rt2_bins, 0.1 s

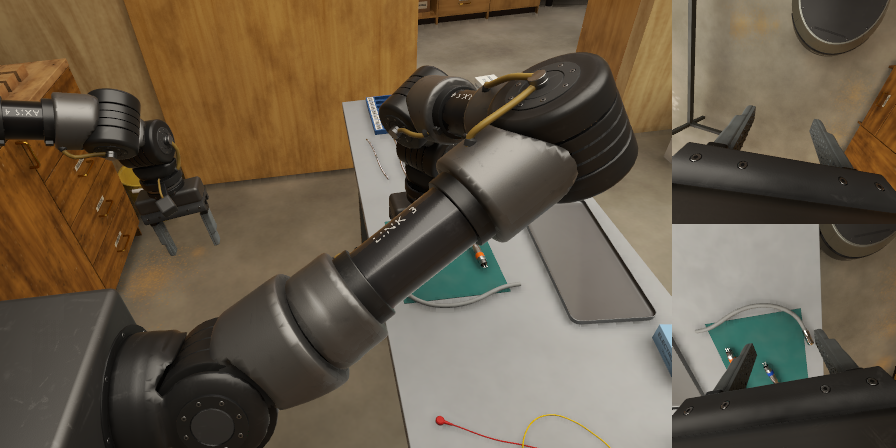R 399 -526 956, 0 0 -100, -6 100 0, 77. L 502 -116 948, -9 -12 -99, -6 99 -12, 73. Camera -182 -376 1542, 76 -1 -65, -8 -99 -8

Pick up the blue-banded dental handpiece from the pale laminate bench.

0 147 121 125 127 128 136 152 120 117 132 110 141 135 153
